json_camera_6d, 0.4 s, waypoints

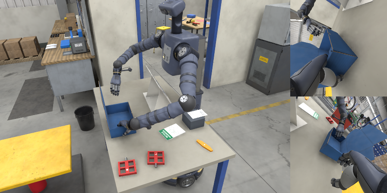R -219 -33 1567, -12 90 42, 7 43 -90, 52, tips 15 13 124, 21 80 126, 4 80 125, -12 81 121, -28 83 109. L -143 246 1318, -42 77 48, 23 60 -76, 5, tips 15 -37 124, 21 -56 125, 4 -57 125, -12 -58 121, -27 -58 109. Base. Camera 1720, -5 -86 -51
{"right": {"position": [-0.219, -0.033, 1.567], "rotation": [0.991, 0.077, 0.110, 0.066, 0.430, -0.901], "gripper": 0.052, "thumb": [0.015, 0.013, 0.124], "index": [0.021, 0.080, 0.126], "middle": [0.004, 0.080, 0.125], "ring": [-0.012, 0.081, 0.121], "little": [-0.028, 0.083, 0.109]}, "left": {"position": [-0.143, 0.246, 1.318], "rotation": [0.876, 0.210, 0.434, 0.233, 0.604, -0.762], "gripper": 0.005, "thumb": [0.015, -0.037, 0.124], "index": [0.021, -0.056, 0.125], "middle": [0.004, -0.057, 0.125], "ring": [-0.012, -0.058, 0.121], "little": [-0.027, -0.058, 0.109]}, "base": [0.000, 0.000, 0.000]}

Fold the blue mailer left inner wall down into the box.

{"right": {"position": [-0.219, -0.032, 1.567], "rotation": [0.991, 0.077, 0.110, 0.066, 0.431, -0.900], "gripper": 0.052, "thumb": [0.015, 0.013, 0.124], "index": [0.021, 0.081, 0.125], "middle": [0.004, 0.080, 0.125], "ring": [-0.013, 0.081, 0.122], "little": [-0.028, 0.083, 0.109]}, "left": {"position": [-0.128, 0.290, 1.249], "rotation": [0.876, 0.220, 0.428, 0.224, 0.601, -0.768], "gripper": 0.000, "thumb": [0.015, -0.052, 0.119], "index": [0.020, -0.048, 0.122], "middle": [0.004, -0.055, 0.124], "ring": [-0.012, -0.057, 0.120], "little": [-0.027, -0.058, 0.109]}, "base": [0.000, 0.000, 0.000]}
